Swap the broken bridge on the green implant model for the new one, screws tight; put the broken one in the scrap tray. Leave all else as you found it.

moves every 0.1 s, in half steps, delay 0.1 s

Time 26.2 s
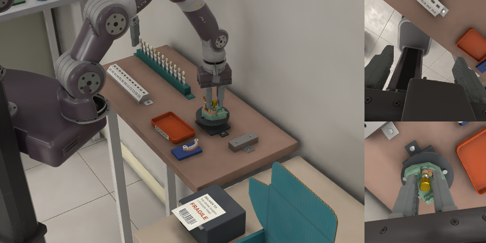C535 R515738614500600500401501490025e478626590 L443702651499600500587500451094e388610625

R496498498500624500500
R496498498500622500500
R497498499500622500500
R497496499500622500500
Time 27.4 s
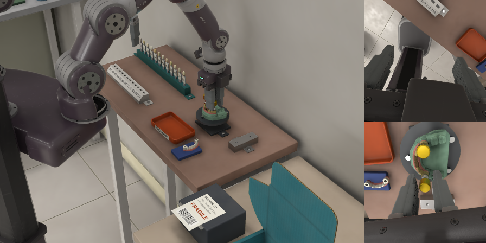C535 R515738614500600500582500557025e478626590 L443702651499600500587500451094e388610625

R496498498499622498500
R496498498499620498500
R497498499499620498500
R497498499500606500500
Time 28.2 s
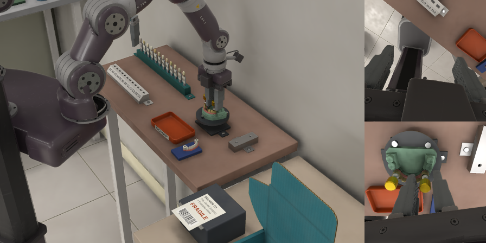C535 R515738614500600500570500429025e478627590 L443702651499600500587500451094e388610625

hold
R497496499502468499475
R497496499502434499500
R497496499500406500500
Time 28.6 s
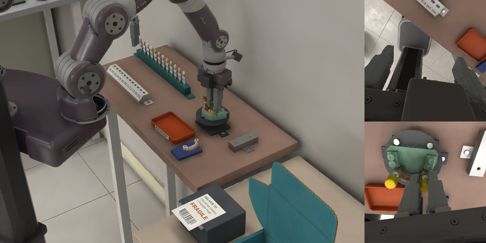C535 R515738614500600501580500440014e478627590 L443702651499600500587500451094e388610625

R497496499500388500500
R496496498502378499500
R496496498502378499500
R497496499500380500500
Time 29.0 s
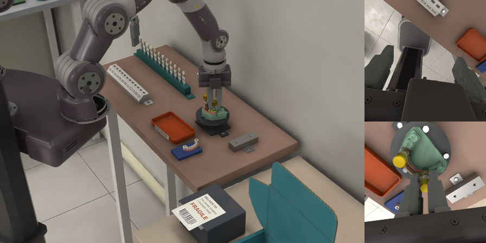C535 R515738614500600500599500516014e478627590 L443702651499600500587500451094e388610625

R497496499500380500500
R497496499502378499500
R497496499500378500500
R497496499500378500500
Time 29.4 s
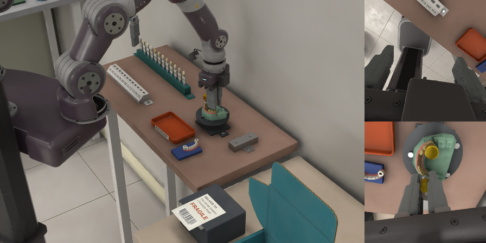C535 R515738614501600500552499586014e478626590 L443702651499600500587500450094e388610625

R497496499500378500500
R497496499500376500500
R497498499500378500500
R497498499500380500500
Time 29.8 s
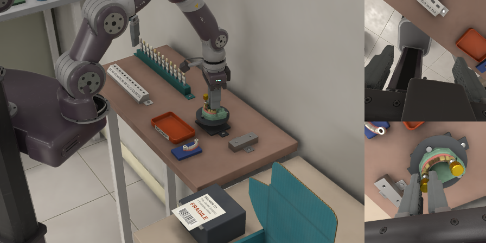C535 R515738614501600500466500594014e478626590 L443702651499600500587500451094e388610625

R497498499500378500500
R497496499500378500500
R497496499500378500500
R497496499500378500500e507496503 Le500500500
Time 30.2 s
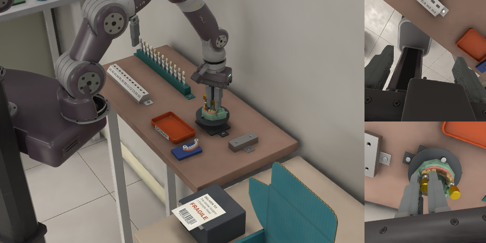C535 R515738614500600500406500535014e478626590 L443702651499600500587500451094e388610625

R497498499500376500500
R497498499500378500500
R497498499500378500500
R494496499502376499500
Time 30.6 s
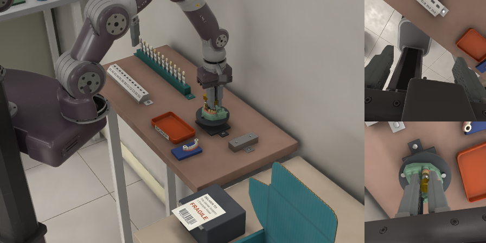C535 R515738614500600500414500450014e478626590 L443702651499600500587500451094e388610625

R496496498502378499500
R496496498500380500500
R497496499500380500500
R496498500500392500500
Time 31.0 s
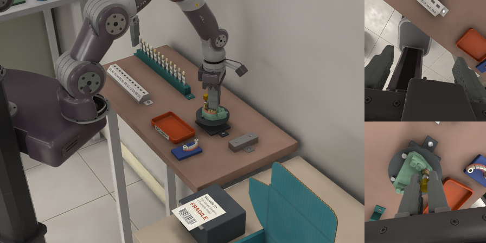C535 R515737614501600500483500402014e478626590 L443702651499600500587500451094e388610625

R497498499500412500500
R497498499500448500500
hold
hold
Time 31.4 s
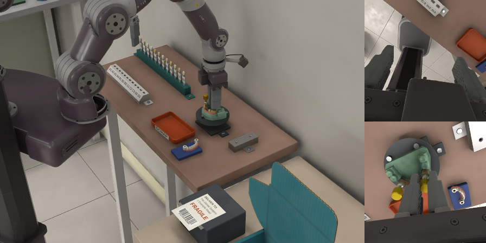C535 R515738614500600500535500406014e478626590 L443702651499600500587500451094e388610625

hold
R496484498
R498472497500502500500
R504462495500512500500
R511464491500530500500
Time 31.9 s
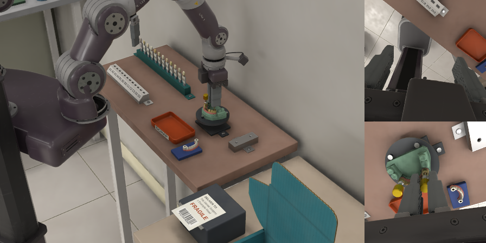C535 R515735613501600500534500406014e477624589 L443702651499600500587500451094e388610625

R522472486500562500500
R530488481500590500500
R537500476500606500500
R537504476500610500500
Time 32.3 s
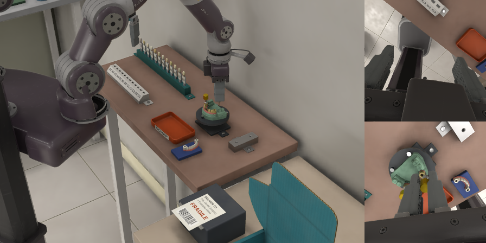C535 R519730611500600500494500400014e477622587 L443702651499600500587500451094e388610625

R534510476500612500500
R533512477499610498500
R531516478497610499500
R531518478499612498500
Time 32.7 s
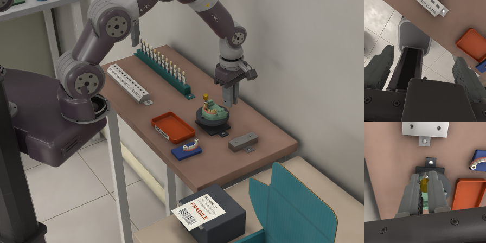C535 R527732606500600501424500435014e482626584 L443702651499600500587500451094e388610625

R532522480500614500500
R529524479500614500500
R528526480500614500500
R526528481499610498500
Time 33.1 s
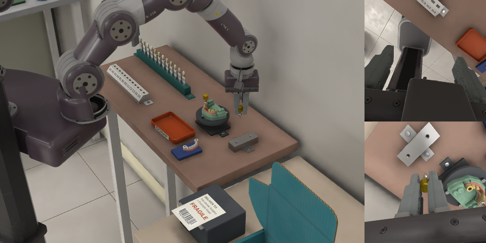C535 R534737602500600500401500510014e488632582 L443702651499600500587500451094e388610625

R523530483499602498500
R521530484499588498500
R514526489500556500500
R507518493500526500500
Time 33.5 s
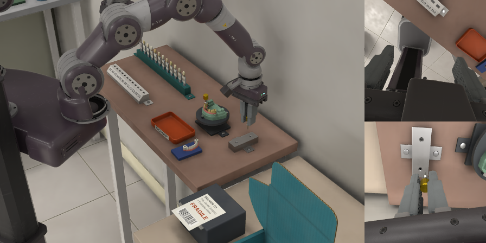C535 R540744598500600500432500574014e492638581 L443702651499600500587500451094e388610625

R502506496
R499500498
hold
hold
R497508499
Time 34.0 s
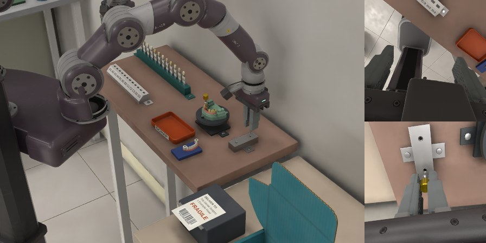C535 R541746597500600500441500581014e494641581 L443702651499600500587500451094e388610625

R497518499
R497522499
R497522499
R497518499
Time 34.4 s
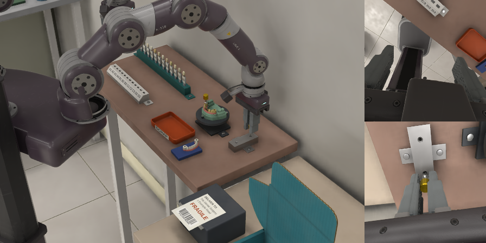C535 R542750597500600500441500581014e495643581 L443702651499600500587500451094e388610625

R497510499
hold
R497500499
hold
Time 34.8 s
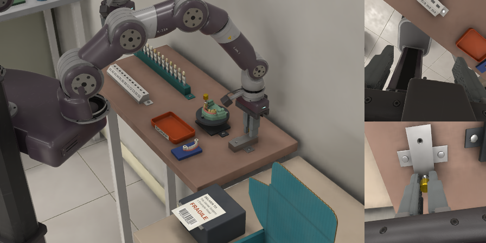C535 R542752597500600500441500581014e496645581 L443702651499600500587500451094e388610625

hold
R497500499500502500511
hold
hold
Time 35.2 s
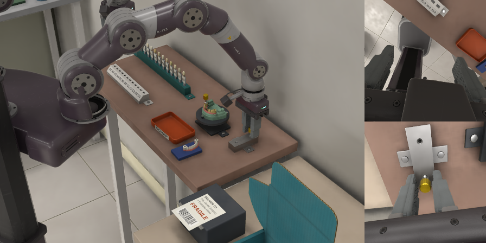C535 R542753597500600500442500581025e496645581 L443702651499600500587500451094e388610625

hold
R496488498502510499500
R496474498502530499500
R492458503500558500500
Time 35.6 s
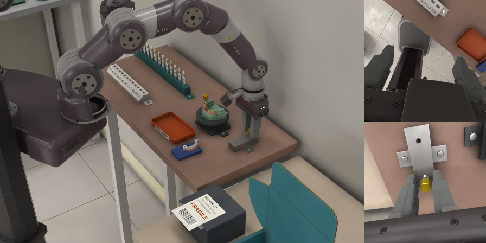C535 R542752597500600500446500584025e496645581 L443702651499600500587500451094e388610625

R483448511498586501500
R471448518500602500500
R461452527500608500500
R456458531500608500500
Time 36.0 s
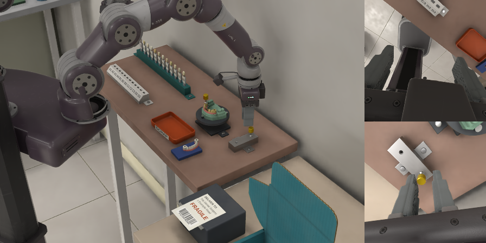C535 R537741601501600500515500599025e490635582 L443702651499600500587500451094e388610625

R453462535500610500500
R452466536500610500500
R450468537501610502500
R449470535501610502500
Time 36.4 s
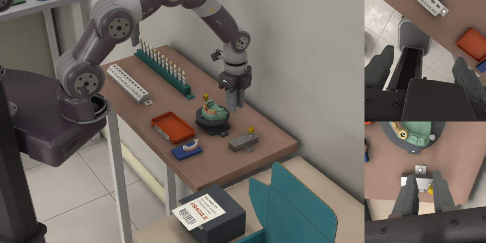C535 R529735607501600500574499567025e484629585 L443702651499600500587500451094e388610625

R447474536501610502500
R445478537500610500500
R446482539500608500500
R448490538500602500500
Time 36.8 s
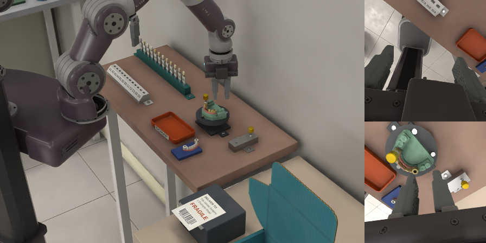C535 R518730615501600500600499495025e477624589 L443702651499600500587500451094e388610625

R450498537501596502500
R459502529501572502500
R471506518500540500500
R482506509500516500500
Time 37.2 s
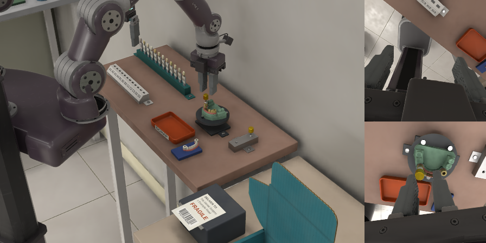C535 R509730623501600500580500440025e472622592 L443702651499600500587500451094e388610625

R490502504
hold
hold
hold
R497508499
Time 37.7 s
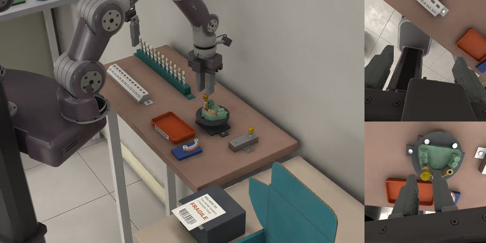C535 R508731623500600500578500437025e471622594 L443702651499600500587500451094e388610625

R497520499
R497528499
R497530499
R496524498
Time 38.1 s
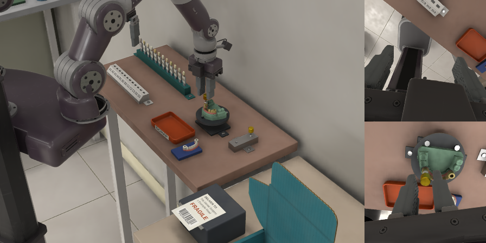C535 R508736624500600500578500437025e473625595 L443702651499600500587500451094e388610625

R497514499
R496506498
hold
hold
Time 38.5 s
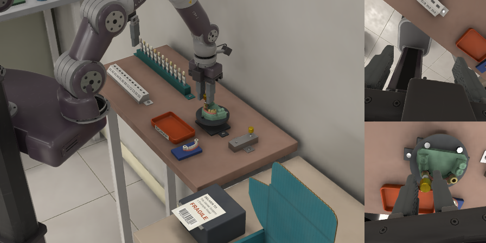C535 R508739623500600500578500437025e474627596 L443702651499600500587500451094e388610625

hold
R497498499500470500475
R497498499500436500500
R497498499500406500500
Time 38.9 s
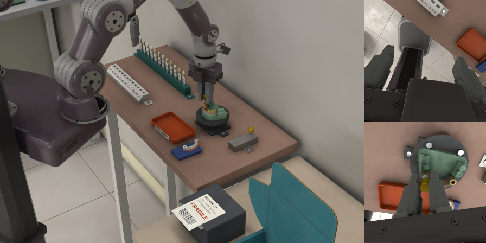C535 R508739623500600500586500449014e474627596 L443702651499600500587500451094e388610625

R497498499500388500500
R497498499500378500500
R497498499500378500500
R497498499500378500500
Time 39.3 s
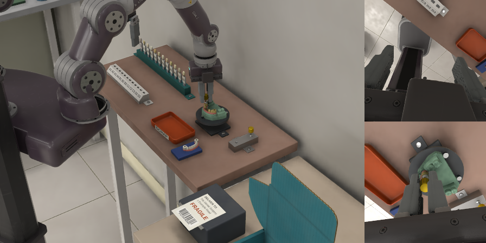C535 R508739623501600500597499526014e474627596 L443702651499600500587500451094e388610625

R497498499500378500500
R497498499500378500500e506496506 Le501502502
R497498499501378502500
R497498499501376502500
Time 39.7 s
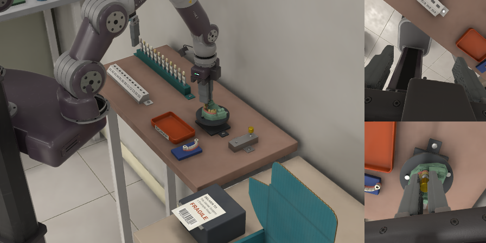C535 R508739623501600500542500591014e474627596 L443702651499600500587500451094e388610625

R497498499500378500500
R497498499500380500500
R497498499500378500500
R497496499500376500500
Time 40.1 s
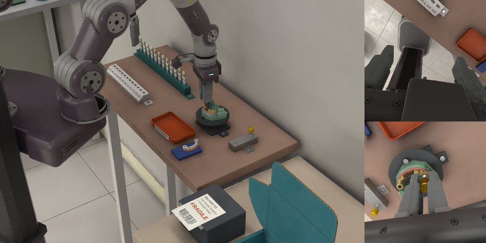C535 R508739624501600500456500590014e475627596 L443702651499600500587500451094e388610625

R497496499500378500500
R497496499500378500500
R497496499500378500500
R497496499500376500500
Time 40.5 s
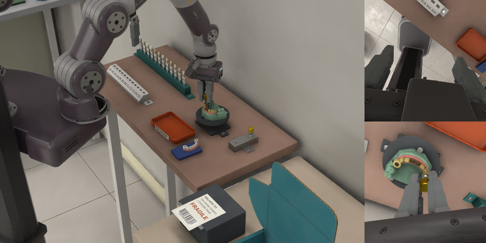C535 R508739624501600500403501523014e475627596 L443702651499600500587500451094e388610625

R497496499500380500500
R497496499500378500500
R497496499500376500500
R497496499500376500500
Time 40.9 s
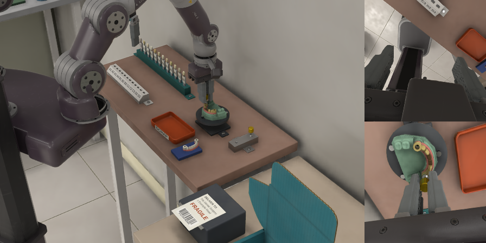C535 R508739624501600500426501432014e475627596 L443702651499600500587500451094e388610625

R497496499500376500500
R497496499500378500500
R497496499500380500500
R497496499500394500500
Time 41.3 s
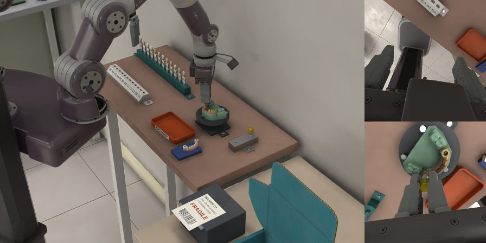C535 R508739623501600500494500400014e474627596 L443702651499600500587500451094e388610625

R497496499500412500500
R497496499500450500500
R497496499500480500500
hold
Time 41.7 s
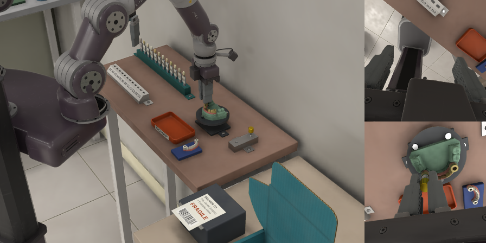C535 R508739623500600500545500410014e474627596 L443702651499600500587500451094e388610625

hold
R497496499500532500511
R497496499500566500500
R497498499500594500500
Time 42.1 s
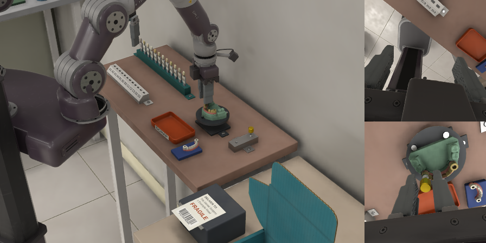C535 R508738624501600500524500403025e474627596 L443702651499600500587500451094e388610625

R497498499500612500500
R496498498500620500500
R496498498498622501500
R497498499498622501500
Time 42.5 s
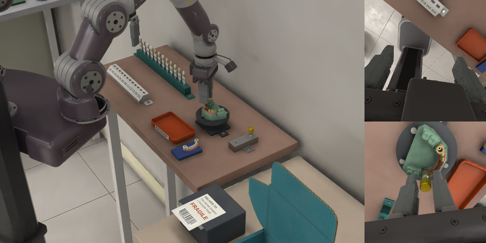C535 R508739623500600500454501411025e474627596 L443702651499600500587500451094e388610625

R497498499500620500500
R497498499499624498500
R497498499499624498500
R497498499500624500500
